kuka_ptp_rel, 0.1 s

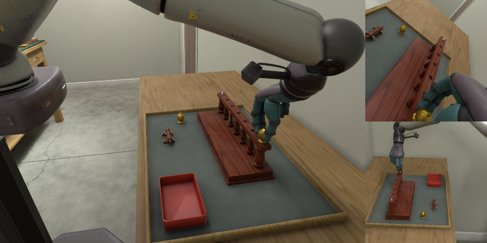R joints 36 70 31 45 6 81 -111, 640 -156 989, 0 0 -100, 3 100 0, 17, tips 16 31 124, 23 63 125, 7 64 125, -10 43 56, -22 41 51. Torso joints 781. Base. Camera 393 -567 1265, 13 87 -48, 99 -16 -2

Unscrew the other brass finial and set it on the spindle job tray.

PTP_REL {A1 -0.07, A2 0.22, A3 0.09, A4 -0.51, A5 -0.15, A6 0.53, A7 -0.46}
GRIP(2.2)
